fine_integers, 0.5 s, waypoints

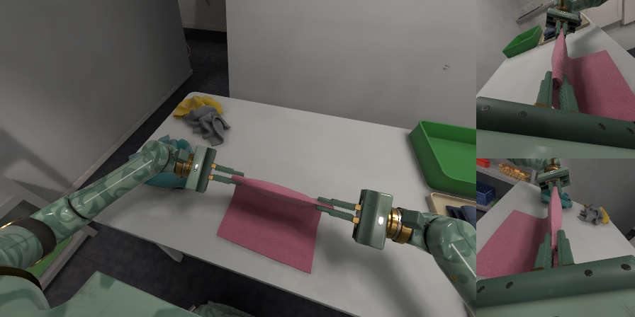R 432 -102 114, 11 98 -18, 82 2 57, 8. L 439 106 116, 12 -98 -18, -81 1 -59, 10. Base. Head 18 50. Camera 185 24 515, 61 20 -77, 31 -95 0
43192,-10157,11372,-10514,-17929,-15803,787,43923,10613,11589,10482,-18029,16026,1025,0,0,0,3137,8731

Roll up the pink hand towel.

42370,-10214,13172,-8020,-19828,-18467,552,42910,10495,13389,7821,-19883,18732,584,4,-35,-7,2973,8686
